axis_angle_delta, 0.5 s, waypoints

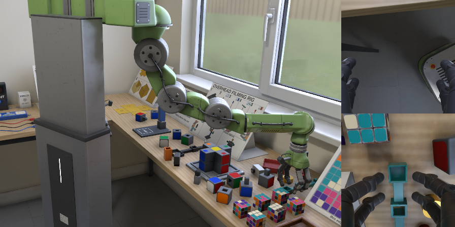R 385 -646 25, -1 1 -100, 44 90 0, 43, tips 18 -29 147, 18 30 146, -18 30 146, -18 -30 146. L 314 305 44, 29 -7 -96, -49 -87 -8, 126, tips 18 74 147, 18 -74 147, -18 -74 147, -18 74 147. Base. Camera -837 -938 680, 78 55 -31, 59 -81 3

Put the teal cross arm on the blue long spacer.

right position: 0.0 0.0 -0.8; rotation: 0.18 -0.90 0.40 0.1; gripper: 2.5; thumb: 0.0 1.0 0.0; index: 0.0 -0.9 0.0; middle: 0.0 -0.7 0.0; ring: 0.0 0.7 0.0
left position: 0.0 0.1 0.0; rotation: -0.74 -0.66 0.16 0.1
base: 0.0 0.0 0.0
